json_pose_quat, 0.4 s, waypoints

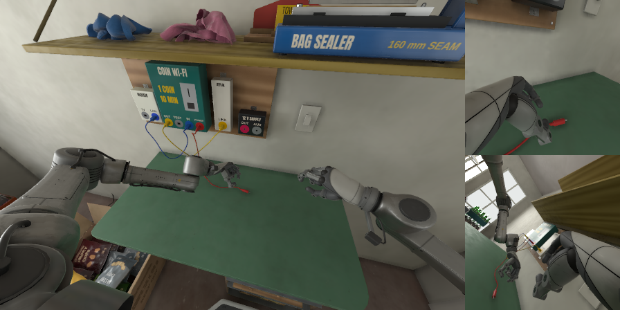R 508 -129 247, 43 60 -67, 17 68 72, 14, tips 16 29 122, 18 72 124, 7 47 80, -11 44 71. L 625 110 51, -13 -63 -77, -98 21 0, 14, tips 16 -29 122, 18 -72 123, 7 -47 80, -11 -43 71. Base. Head 13 42. Camera 137 18 672, 72 17 -67, 23 -97 0
{"right": {"position": [0.508, -0.129, 0.247], "rotation": [0.171, 0.167, 0.899, 0.366], "gripper": 0.014, "thumb": [0.016, 0.029, 0.122], "index": [0.018, 0.072, 0.124], "middle": [0.007, 0.047, 0.080], "ring": [-0.011, 0.044, 0.071]}, "left": {"position": [0.625, 0.110, 0.051], "rotation": [0.265, 0.593, -0.730, 0.213], "gripper": 0.014, "thumb": [0.016, -0.029, 0.122], "index": [0.018, -0.072, 0.123], "middle": [0.007, -0.047, 0.080], "ring": [-0.011, -0.043, 0.071]}, "base": [0.000, 0.000, 0.000], "head": [0.227, 0.734]}

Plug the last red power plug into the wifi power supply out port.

{"right": {"position": [0.507, -0.171, 0.237], "rotation": [0.042, 0.337, 0.860, 0.381], "gripper": 0.015, "index": [0.017, 0.072, 0.124], "middle": [0.007, 0.048, 0.078]}, "left": {"position": [0.624, 0.110, 0.050], "rotation": [0.265, 0.594, -0.729, 0.214], "gripper": 0.015, "thumb": [0.017, -0.029, 0.122], "index": [0.018, -0.073, 0.123]}, "base": [0.000, -0.001, 0.000], "head": [0.211, 0.734]}
